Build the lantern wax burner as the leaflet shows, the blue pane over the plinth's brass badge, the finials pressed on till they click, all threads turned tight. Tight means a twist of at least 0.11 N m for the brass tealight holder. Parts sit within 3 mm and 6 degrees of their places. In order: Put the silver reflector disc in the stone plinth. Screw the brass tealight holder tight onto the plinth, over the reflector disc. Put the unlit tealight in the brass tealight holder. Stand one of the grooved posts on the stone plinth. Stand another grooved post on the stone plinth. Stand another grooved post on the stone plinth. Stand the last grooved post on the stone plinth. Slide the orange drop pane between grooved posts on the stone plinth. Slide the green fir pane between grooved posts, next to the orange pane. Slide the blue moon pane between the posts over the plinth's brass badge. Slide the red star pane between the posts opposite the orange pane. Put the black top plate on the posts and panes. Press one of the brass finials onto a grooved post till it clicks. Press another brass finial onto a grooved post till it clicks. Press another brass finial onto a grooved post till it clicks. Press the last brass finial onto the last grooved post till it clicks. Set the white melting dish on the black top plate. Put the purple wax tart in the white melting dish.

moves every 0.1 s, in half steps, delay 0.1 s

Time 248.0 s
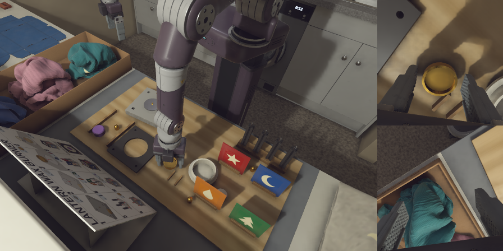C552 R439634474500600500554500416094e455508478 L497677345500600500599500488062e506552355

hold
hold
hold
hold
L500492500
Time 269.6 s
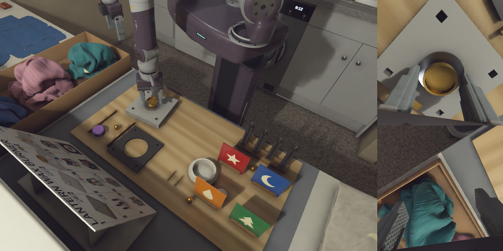C552 R438634475500600500554500416094e454508478 L477669412500600500403500478057e486543411

L504500499498390499500
L504500499499390502500
L503498499499392502500
L503498499500392500500
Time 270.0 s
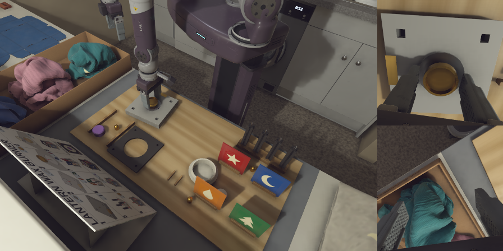C552 R438634474500600500554500416094e454508478 L477669411500600500451500413057e486543411

L504500499500396500500
L503500499500400500500
L503498499500396500500
L502498501499392502500
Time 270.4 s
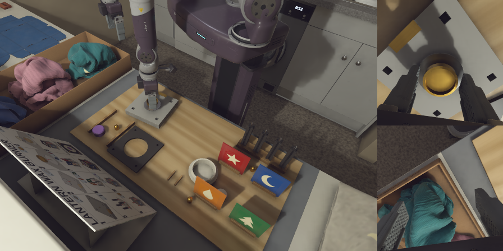C552 R438634474500600500554500416094e454508478 L477669411500600500527500404057e486543411

L502498501497392501500
L503498499498392499500
L501498498500392500500
L500498500499390502500
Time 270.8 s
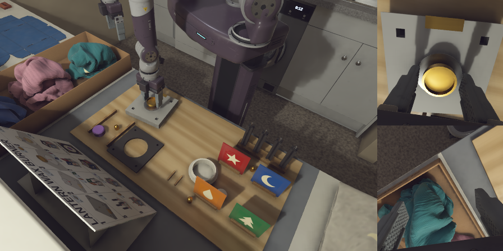C552 R438634475500600500554500416094e454508478 L477669411500600499589499454057e485543412

L503498499499392502500
L503498499499392502500
L502498501500390500500
L502498501500390500500
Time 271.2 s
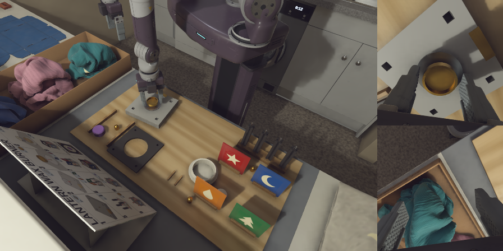C552 R438634474500600500554500416094e454508478 L477669411500600500594500534057e486543411

L503500499500392500500
L503500499499394502484
L504498499497428501500
L502498501500472500500
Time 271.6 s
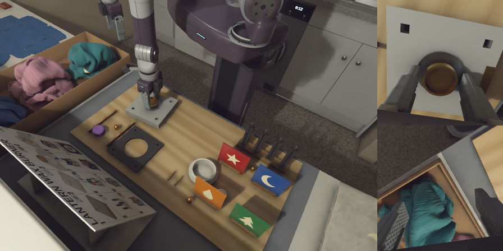C552 R438634474500600500554500416094e454508478 L477670411500600500539500592051e486543411

L502498501500496500500
hold
Re508502501 L502498501500502500495e502500501
hold
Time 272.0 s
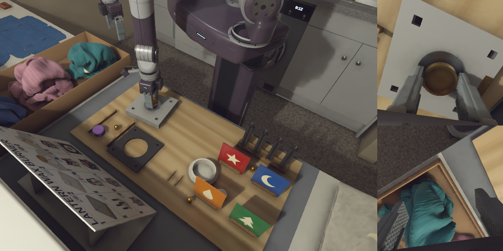C552 R438634474500600500554500416094e454508478 L477669411500600500526500596045e486543411

hold
hold
L502498501500546500500
L502498501500592500500
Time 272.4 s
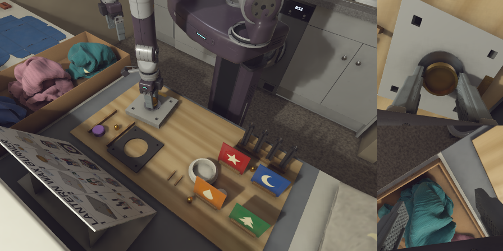C552 R438634474500600500554500416094e455509478 L477669411500600500527500596045e486543411

L502498501502610501500
L502498501502612501500
L502498501502612501500
L502498501503610499500
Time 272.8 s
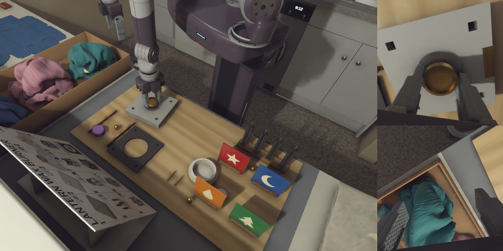C552 R438634474500600500554500416094e455509478 L477670411500600499585500552045e486543411

L502498501503610499500
L502498501503610499500
L504498501501612498500
L504498501501612498500
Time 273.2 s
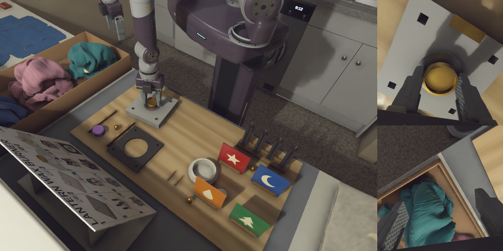C552 R439634474500600500554500416094e455509478 L477670411499600500596500473045e486543411

L504498501501610498500
L504498501501610498500
Re498500499 L504498501500610500500e506500500
L504498501500610500500
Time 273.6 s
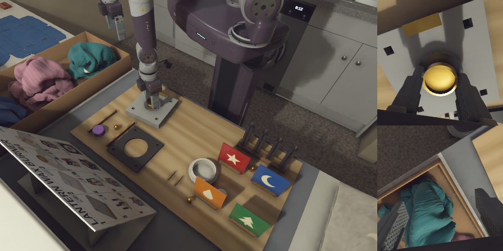C552 R438634474500600500554500416094e455509478 L476670411500600500545500411045e485543411

L504498501501610498500
L504498501500610500500
L504498501502610501500
L504498501502610501500
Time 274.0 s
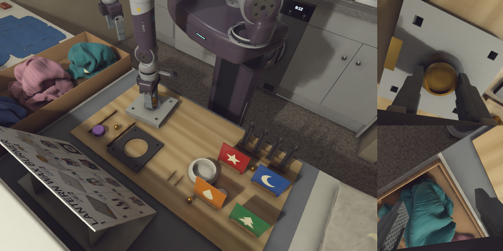C552 R439634474500600500554500416094e455509478 L476670411500600500465500406045e487544411

L504498499502610501500
L504498499502610501500
L504498499503610499500
L504498499501608498500
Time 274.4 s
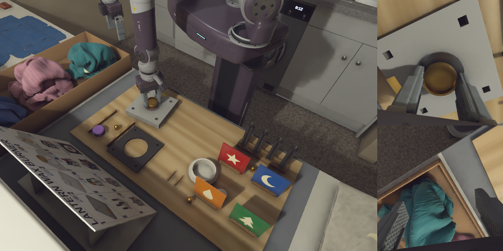C552 R438634475500600500554500416094e455509478 L477670411500600500407499464045e487544411

L504498499500608500500
L503498499500610500500
L503498499500610500500
L502498501503610499500
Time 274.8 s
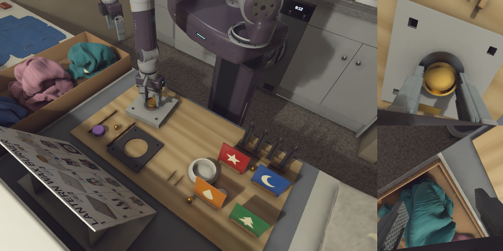C552 R438634474500600500554500416094e455509478 L477670411500600500410500544045e486544411

L502498501503608499500
L502498501500600500512
L502498501499562502500
L502498501502522501500
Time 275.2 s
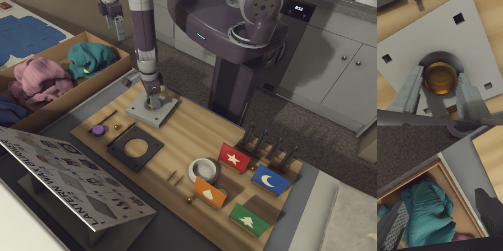C552 R438634474500600500554500416094e455509478 L477670411500600500469500595058e486543411

L504498499
L503498497500492500500
L503500499499454502500
L504500501500414500500
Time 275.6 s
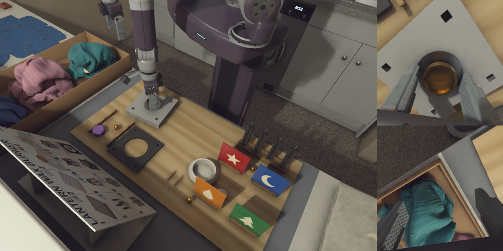C552 R438634474500600500554500416094e455509478 L477669411500600500477500597057e486543411

L502498501498394499500
L503498499498392499500
L503498499500392500500
L503498499499392502500
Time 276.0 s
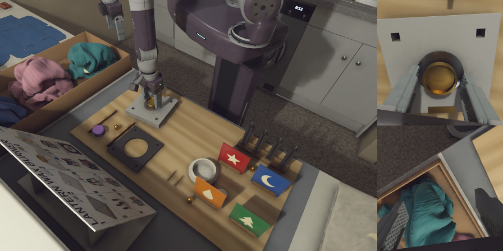C552 R438634475500600500554500416094e455509478 L477670412500600500419500559057e486543411

L503500499498394499500
L503498499498392499500
L504500499500394500500
L502500501499394502500
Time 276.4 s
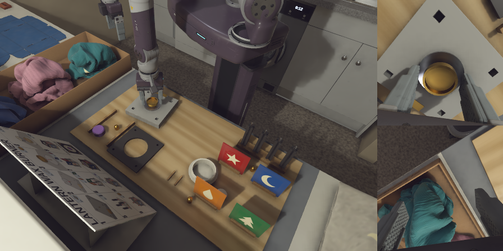C552 R438634474500600500554500416094e455509478 L477670411500600500402500481057e486543411

L503498499500394500500
L503498499500392500500
L504500499498392499500
L504500499498394499500
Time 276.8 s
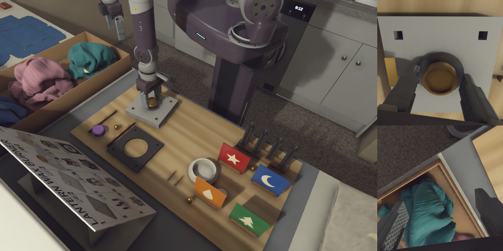C552 R439634474500600500554500416094e455509478 L476669411500600500437500422057e485543411

L504498499499398502500
L503498499499402502500
L503498499500400500500
L501498498500396500500
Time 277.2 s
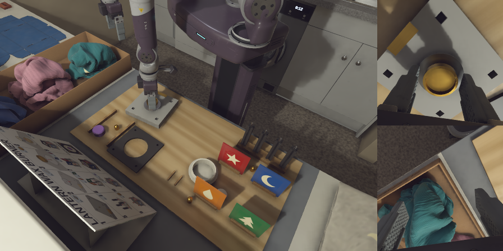C552 R438634474500600500554500416094e455509478 L477670411500600500521500402057e486543411

L500498500500394500500
L502498501498394499500
L503498499498392499500
L503500499499394502500
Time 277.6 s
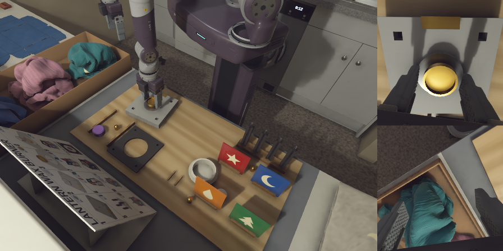C552 R438634474500600500554500416094e455509478 L477670411500600500578500438057e485543411

L502498501499394502500
L502498501499398502483
L503498499500430500500
L503498499500472500500
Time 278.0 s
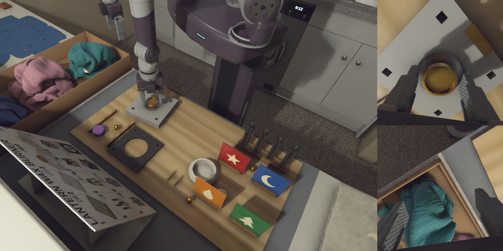C552 R438634474500600500554500416094e455509478 L477669412500600500599500514057e486543411

hold
hold
hold
L503498499500546500500
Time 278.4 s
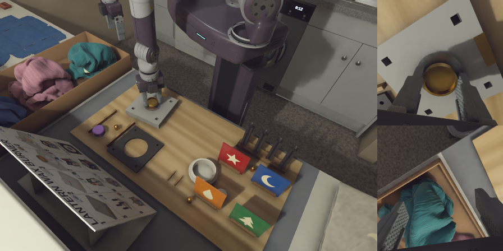C552 R438634474500600500554500416094e455509478 L477670412500600500593500536045e486543411

L503498499500592500500
L503498499500608500500
L503498499503610499500
L503498499503608499500
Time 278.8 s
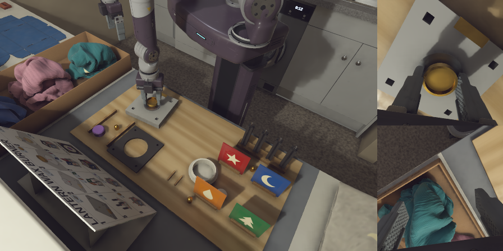C552 R438634475500600500554500416094e455509478 L477670411500600499598500482045e486543411

L503498499500606500500
L503498499500606500500
L503498499500608500500
L502498501500608500500
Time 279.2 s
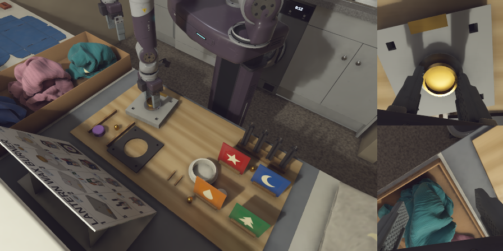C552 R438634474500600500554500416094e455509478 L477670411500600500563500422045e486544411

L502498501502608501500
L502498501502606501500
L502498501502606501500
L502498501501608503500
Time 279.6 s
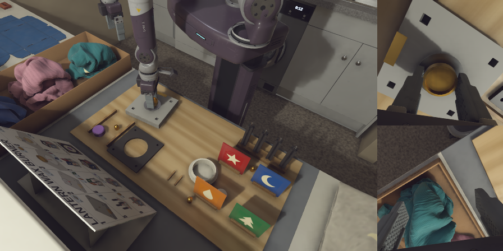C552 R438634474500600500554500416094e455509478 L477670411501600500477500403045e485543411

L502498501501606503500
L502498501502586501500
L502498501502564501500
L502498501502554501500
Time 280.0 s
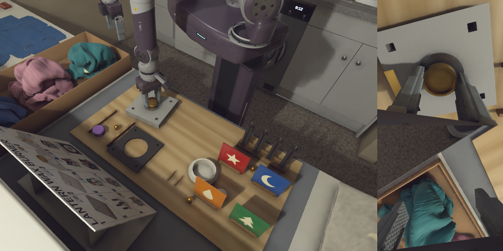C552 R438634474500600500554500416094e455509478 L477670411500600499420500439045e486544411

L502498501502552501500
L502498501502552501500
L502498501502552501500
L504498501500552500500
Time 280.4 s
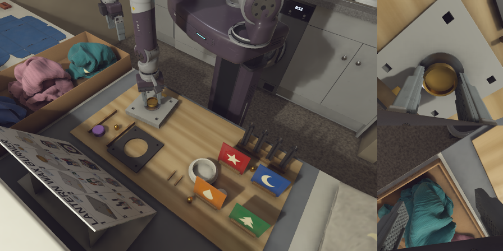C552 R439634474500600500554500416094e455509478 L477670411500600500402500482045e486544411

L504498501500550500500
L503498499500488500500
hold
L503498499500484500500
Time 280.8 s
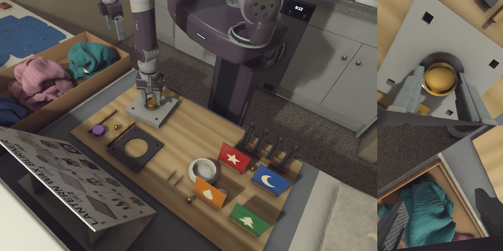C552 R438634474500600500554500416094e455509478 L477670411500600500400500503045e486544411

hold
hold
L503498499500498500511
hold
hold
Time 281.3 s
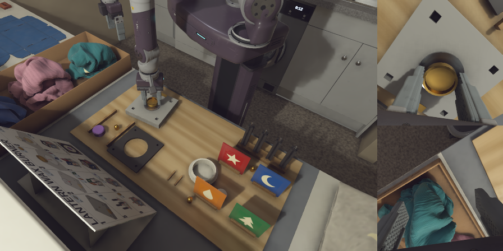C552 R438634475500600500554500416094e455509478 L477670411500600500400500497054e486544411

hold
L504496499
L503480499
L506466496
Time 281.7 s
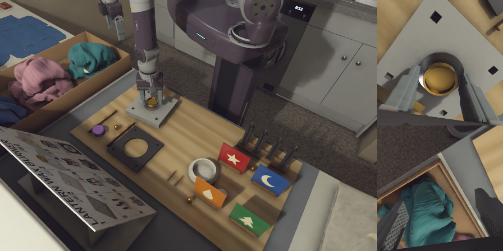C552 R438634474500600500554500416094e455509478 L477669411500600500400500496056e486543411

L518470479
L532480458497500501500
L554488428494498500500
L568492406492498499500
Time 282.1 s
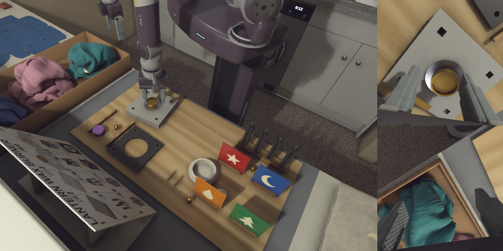C552 R438634475501600500554500416094e455509478 L481663405499600498400499496056e490538407

L575494397490500498500
L575496397487500500500
L574500395485498499500
L572500396484498498491
